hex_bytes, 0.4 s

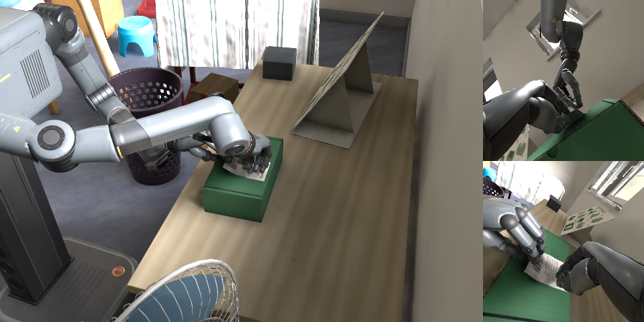R 11 804 932, 4 100 8, 51 -9 86, 0, tips 17 40 123, 24 52 124, 6 50 125, -13 51 121. L -53 813 975, 82 53 -21, -51 85 15, 0, tips 17 -43 123, 24 -54 124, 6 -54 124, -13 -50 120. Base. Camera 926, -1 64 76, 100 2 0

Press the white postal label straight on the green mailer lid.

86092D933800800800FFF800800800800800800800800800800800800800800800800800800FF280A8138058008008008008067F18038157F7800800800
